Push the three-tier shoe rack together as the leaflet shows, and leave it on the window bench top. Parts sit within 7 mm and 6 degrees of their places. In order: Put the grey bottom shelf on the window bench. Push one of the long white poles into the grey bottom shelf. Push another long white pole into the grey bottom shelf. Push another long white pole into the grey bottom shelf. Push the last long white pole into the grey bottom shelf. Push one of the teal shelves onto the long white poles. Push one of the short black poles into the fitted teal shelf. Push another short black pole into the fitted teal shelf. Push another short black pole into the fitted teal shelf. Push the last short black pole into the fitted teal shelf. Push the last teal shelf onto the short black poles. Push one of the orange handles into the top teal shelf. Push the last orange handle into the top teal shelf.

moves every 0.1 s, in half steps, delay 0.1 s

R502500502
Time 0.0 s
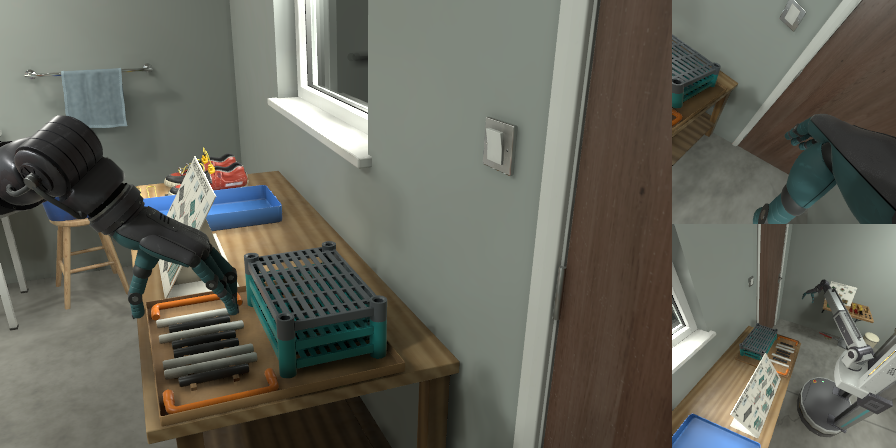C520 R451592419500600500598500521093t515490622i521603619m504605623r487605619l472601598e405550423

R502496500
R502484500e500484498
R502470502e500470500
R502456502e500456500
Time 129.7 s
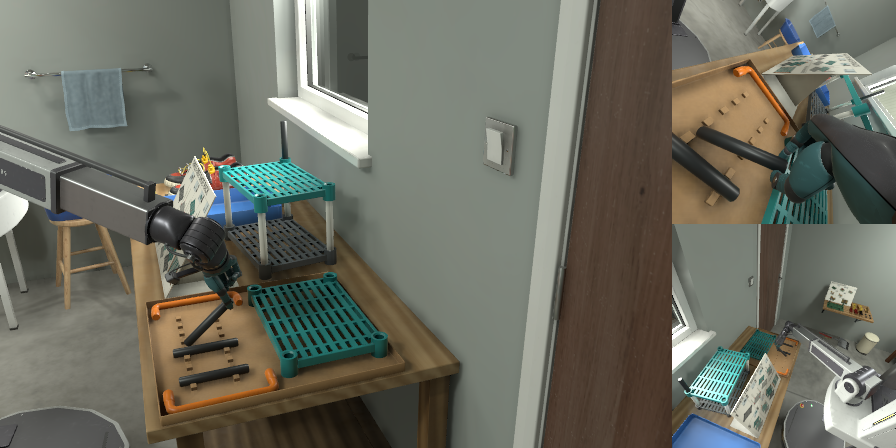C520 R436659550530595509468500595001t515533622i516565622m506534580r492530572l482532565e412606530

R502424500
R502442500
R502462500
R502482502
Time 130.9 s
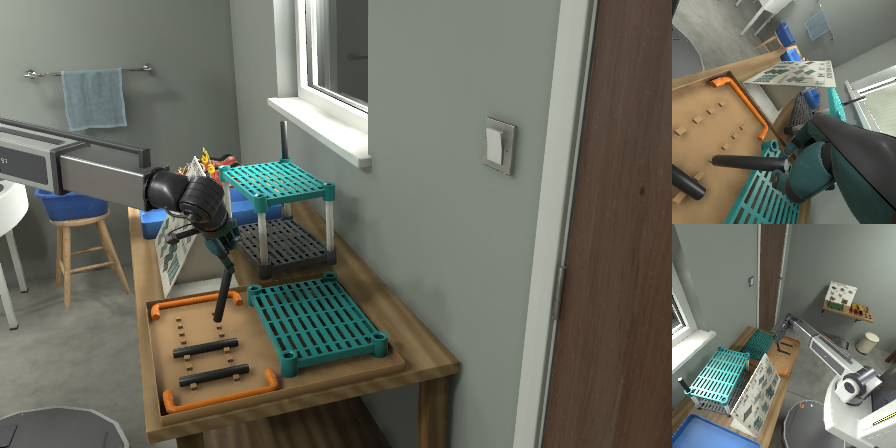C520 R438641553531594510468500595000t514534622i515565622m506534578r492530571l482531563e412589533

R549450587508498480500t500503499i500496500m500500499r500500498l501500500
R553446591508498478500t500504499i501495499
R555444595508500478500t501506498i501494499
R555446595508500480500t501507498i501493499l501500500
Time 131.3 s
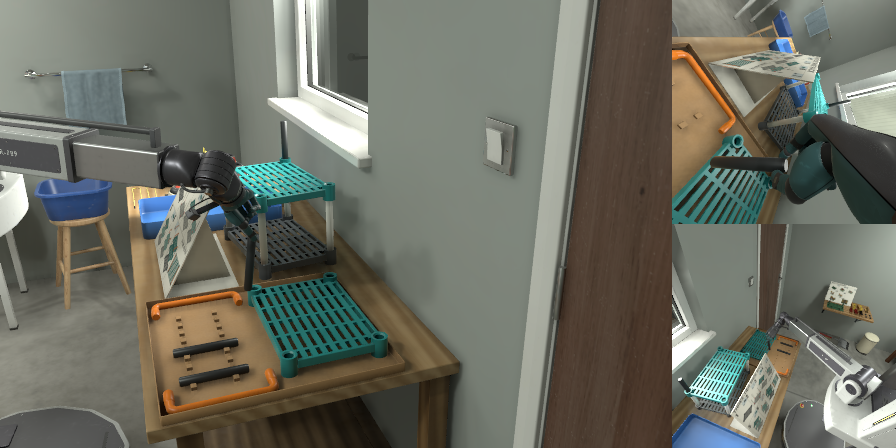C520 R450629574545588515468500595000t514533622i515565623m507533576r492529569l483531562e416582546

R555446595508500482500t501508498i501492499m500500498r499500497l501500499
R555446595508500484500
R555444597508502486500m500500498l501500499
R555446597506504488500i501494499m500500498r500500497l501500499
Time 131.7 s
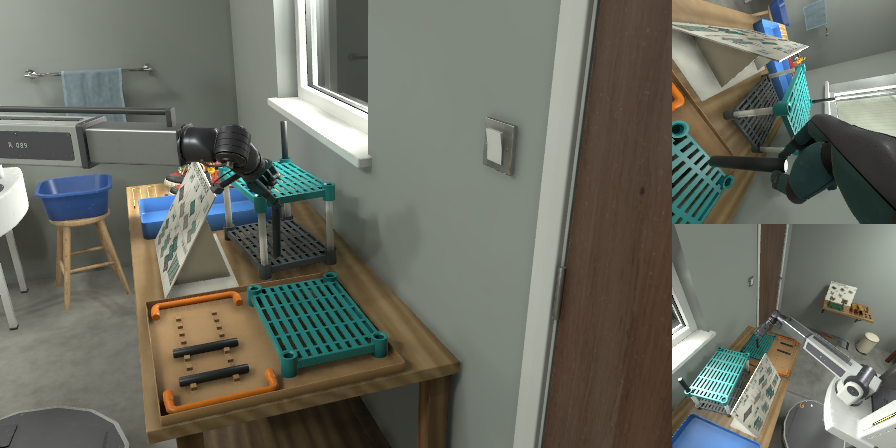C520 R461618592555582519468500595000t514533622i516564622m507533575r492529567l483531560e421575562

R555446599504504490500
R555444599504504492500
R553444599504506496500
R551442599502508500500
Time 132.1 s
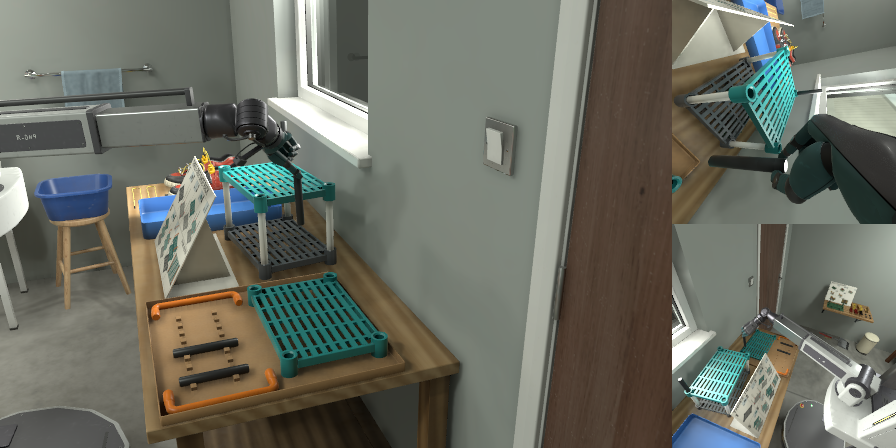C520 R473606613561577519470499596000t514533622i516563622m507533573r492529566l483531559e429567579

R551442601502508502500
R551442599502508502500
R551446599502508502500
R547452593500506502500
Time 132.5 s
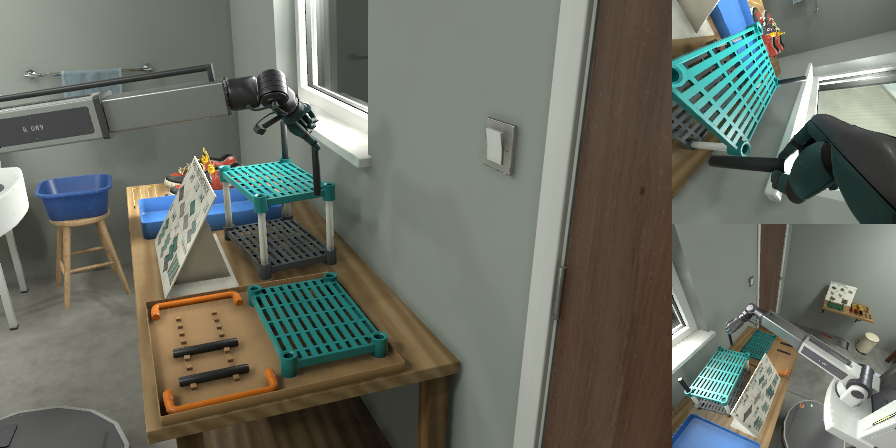C520 R484594635561578516476498597000t514533622i516563622m507533573r492529566l483531559e438556598

R539472576500506502500
R527492554
R514510528502502500500
R506516510t501507498i500497499m500500501r500500499l501500501
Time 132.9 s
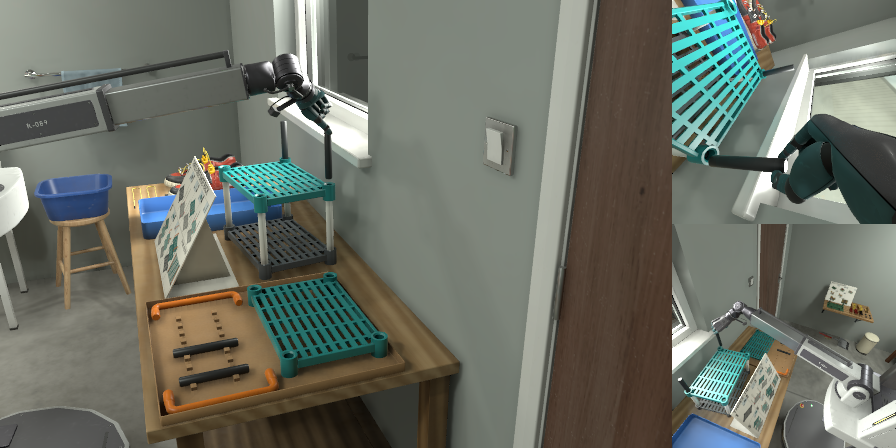C520 R492588652560579514480498598000t514533622i516563622m507533573r492529566l483531559e446550614

R502512500t501506498m500500503r499500501l501500503
Rm500500504r499501502
Rr499501503l501501504
Rm500500502
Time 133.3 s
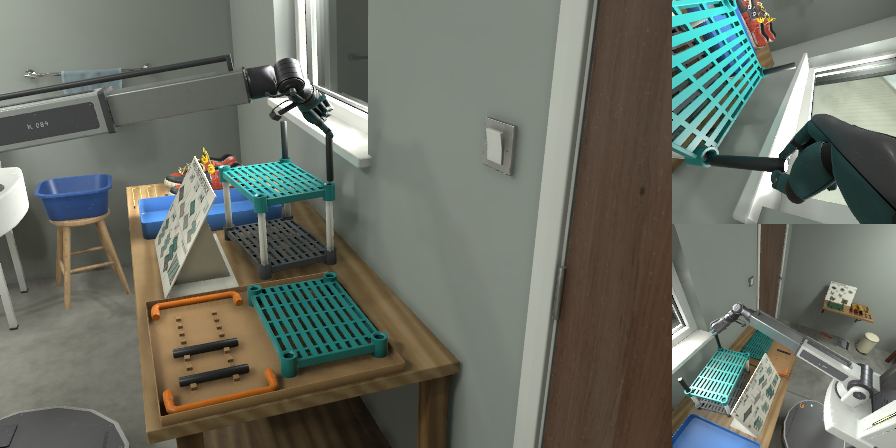C520 R492590653560579514481497598000t514533622i516564623m507533575r492529567l483530560e447552615

hold
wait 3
R500500496
hold
hold
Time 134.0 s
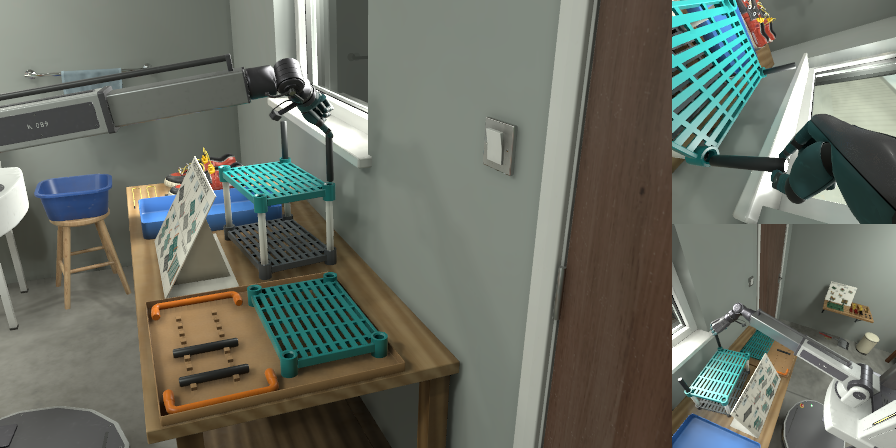C520 R492590652560579514481497598000t514533622i516564623m507533577r492530570l483531563e447552615

hold
R492504496
R484508494
R488510494
R496512496
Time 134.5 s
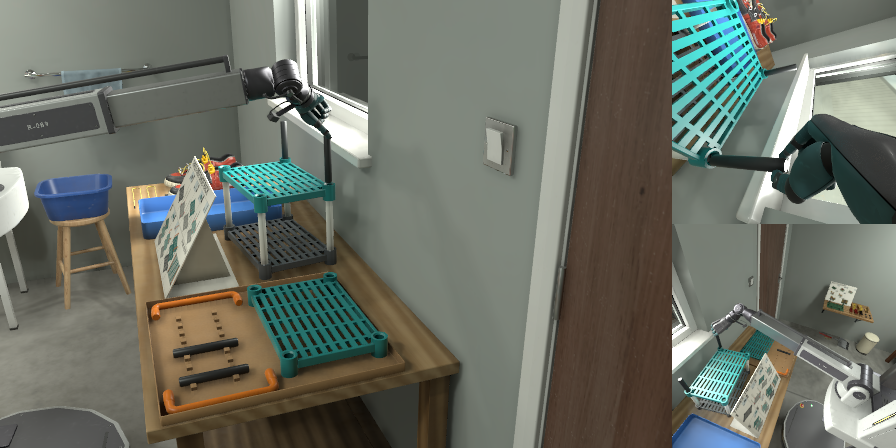C520 R491591652560579514481497598000t514533622i516564623m507533577r492530570l483531563e445553614

R500518498
R502520498
R502514498
hold
